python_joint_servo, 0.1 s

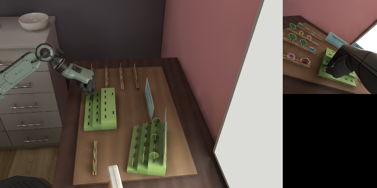R joints 22 -5 120 -25 -78 36, 480 -239 61, 9 -10 -99, 49 -86 13, 0, tips 20 49 148, 22 64 150, 8 54 76, -14 51 67. Torso joints 719. Base. Camera -143 -947 797, 65 43 -63, 58 -82 3
arm.servo_j([0.377, -0.090, 2.097, -0.444, -1.367, 0.631])
arm.gripper.move(0.000)
arm.move_thumb(0.020, 0.049, 0.148)
arm.move_index(0.022, 0.064, 0.150)
arm.move_middle(0.008, 0.054, 0.076)
arm.move_ring(-0.014, 0.051, 0.067)
torso.move(0.719)
base.move(0.000, 0.000, 0.000)

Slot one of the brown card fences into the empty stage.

arm.servo_j([0.381, -0.092, 2.092, -0.443, -1.360, 0.631])
arm.move_thumb(0.022, 0.061, 0.144)
arm.move_index(0.024, 0.053, 0.146)
arm.move_ring(-0.014, 0.050, 0.068)
